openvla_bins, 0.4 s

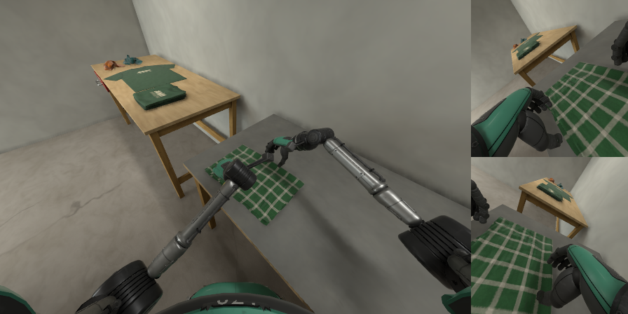R 164 7 670, -16 70 70, -52 -66 54, 57, tips 15 11 125, 21 83 125, 4 83 125, -13 83 122, -28 86 109. L -14 82 598, 7 60 80, 50 67 -54, 57, tips 15 -11 125, 21 -83 125, 4 -83 126, -12 -83 122, -27 -86 109. Base. Head 0 42. Camera 577, 0 -70 -71

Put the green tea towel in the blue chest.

112 133 159 116 98 96 154 128 128 128 128 128 128 128 128 128 128 128 128 128 128 128 153 133 158 124 117 104 153 128 128 128 128 128 128 128 128 128 128 128 128 128 128 128 128 128 128 128 128
